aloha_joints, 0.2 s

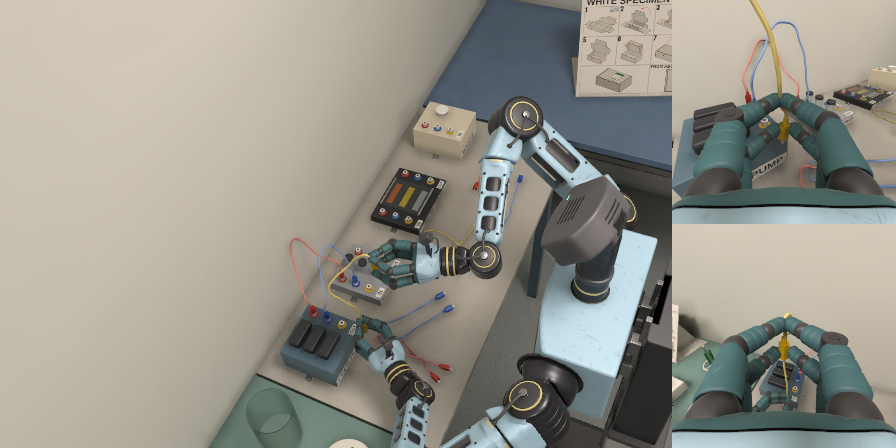R joints 125 18 -106 131 26 -82 -157, 465 64 390, 94 34 -9, 34 -94 0, 0, tips 19 -4 130, 19 6 132, -19 10 130, -19 -11 130. L joints 63 54 -108 114 -66 -46 -140, 516 76 128, 83 -56 2, -56 -83 -1, 0, tips 19 2 131, 19 -9 131, -19 -10 130, -19 11 130. Torso joints 684. Base. Camera -11 815 1615, 38 -51 -77, -88 -45 -13
[1.094, 0.939, -1.887, 1.998, -1.156, -0.806, -2.448, 0.00, 0.019, 0.002, 0.131, 0.019, -0.009, 0.131, -0.019, -0.010, 0.130, -0.019, 0.011, 0.130, 2.179, 0.317, -1.844, 2.286, 0.455, -1.427, -2.747, 0.00, 0.019, -0.004, 0.130, 0.019, 0.006, 0.132, -0.019, 0.010, 0.130, -0.019, -0.011, 0.130, 0.684, 0.000, 0.000, 0.000]

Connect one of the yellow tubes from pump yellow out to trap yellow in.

[1.083, 0.911, -1.834, 2.019, -0.986, -0.839, -2.401, 0.00, 0.019, -0.030, 0.106, 0.019, 0.035, 0.092, -0.019, 0.031, 0.095, -0.019, -0.031, 0.095, 2.217, 0.496, -1.995, 2.326, 0.323, -1.263, -2.724, 0.00, 0.018, 0.026, 0.107, 0.019, -0.038, 0.091, -0.019, -0.032, 0.094, -0.019, 0.031, 0.095, 0.685, 0.000, 0.000, 0.000]
